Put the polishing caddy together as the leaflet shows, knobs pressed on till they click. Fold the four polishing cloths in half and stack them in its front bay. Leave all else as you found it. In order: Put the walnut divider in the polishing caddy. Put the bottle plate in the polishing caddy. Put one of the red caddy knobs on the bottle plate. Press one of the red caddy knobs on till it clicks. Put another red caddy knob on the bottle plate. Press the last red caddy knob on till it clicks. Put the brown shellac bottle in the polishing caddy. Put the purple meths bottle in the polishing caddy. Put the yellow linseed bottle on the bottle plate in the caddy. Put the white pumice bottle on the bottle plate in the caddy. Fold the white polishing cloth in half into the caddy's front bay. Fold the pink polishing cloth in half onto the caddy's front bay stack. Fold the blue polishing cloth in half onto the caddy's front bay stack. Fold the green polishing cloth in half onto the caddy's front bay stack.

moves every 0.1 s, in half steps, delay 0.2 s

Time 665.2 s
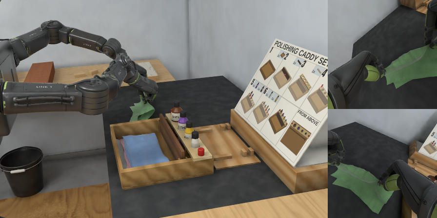C522 R478625581491594534597501525000t515539625i516553626m506545563r490543556l478542550e444582482 L469626618501600494403499476000t516453622i516438624m507455563r490457556l478458551e373560638

R529524503 L528522505
R528524503 L526522504
R525522502 L525520502
R522520501 L523518503
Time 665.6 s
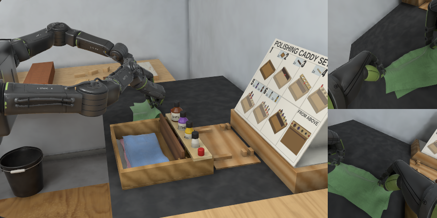C522 R484631582491594534597501525000t515539625i516553626m506545563r490543556l478542550e442585485 L475631619501600494403499475000t516453622i516438624m507455563r490457556l478458551e379562635

R520518502 L521516504
R520516502 L519516503
R518512501 L518514501501500497500
R515510500 L516512502
